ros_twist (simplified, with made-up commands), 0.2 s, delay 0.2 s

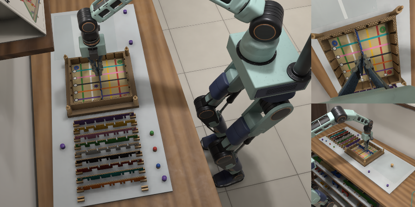R 627 -159 81, 0 0 -100, -100 5 0, 3. Base. Camera 602 793 1231, -12 -54 -83, -97 22 0

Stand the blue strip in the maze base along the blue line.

twist: {linear: {x: 0.000, y: 0.000, z: -0.025}, angular: {x: 0.00, y: 0.00, z: 0.00}}
gripper: {position: 0.000}
cmd_vel: {linear: {x: 0.000, y: 0.000}, angular: {z: 0.00}}
